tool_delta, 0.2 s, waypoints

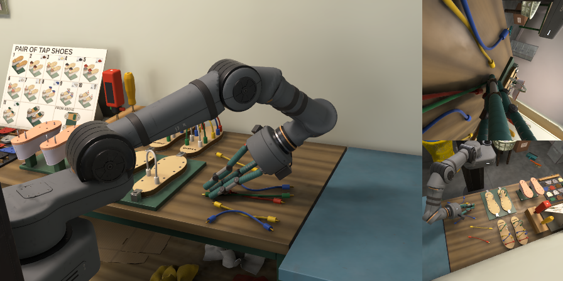R -31 578 1080, -81 59 6, -36 -41 -84, 14. Base. Camera 598, -2 39 92, 100 6 0

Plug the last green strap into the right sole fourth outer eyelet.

R500499501500500500487 B500500500
